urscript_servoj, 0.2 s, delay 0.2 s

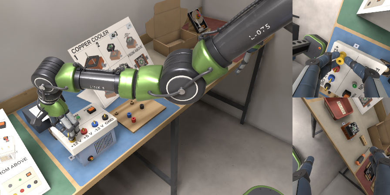R joints -14 -3 116 20 -112 31, 491 -79 172, 57 14 -81, 80 -30 51, 126, tips 0 -75 146, 12 74 147, -12 74 147. L joints 45 39 55 8 -68 162, 530 662 147, -20 -11 -97, 86 46 -23, 10, tips 0 15 146, 12 -12 147, -12 -12 147. Torso joints 781. Base. Camera -64 722 703, 66 -41 -63, -57 -82 -7
servoj([-0.2504, -0.0471, 2.0327, 0.3479, -1.9630, 0.5459]) # right
rq_move(0) # right
set_thumb([0.000, -0.075, 0.146]) # right
set_index([0.012, 0.074, 0.147]) # right
set_middle([-0.012, 0.074, 0.147]) # right
servoj([0.7846, 0.6801, 0.9622, 0.1440, -1.1902, 2.8234]) # left
rq_move(236) # left
set_thumb([0.000, 0.015, 0.146]) # left
set_index([0.012, -0.012, 0.147]) # left
set_middle([-0.012, -0.012, 0.147]) # left
set_torso([0.781])
set_base([0.000, 0.000, 0.0000])

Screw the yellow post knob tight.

servoj([-0.2501, -0.0481, 2.0341, 0.3481, -1.9632, 0.5456]) # right
servoj([0.7986, 0.7084, 0.9127, 0.4213, -1.4111, 2.0093]) # left
rq_move(255) # left
set_thumb([0.000, 0.001, 0.140]) # left
set_index([0.012, -0.004, 0.143]) # left
set_middle([-0.012, -0.003, 0.144]) # left
set_base([0.000, 0.000, 0.0002])
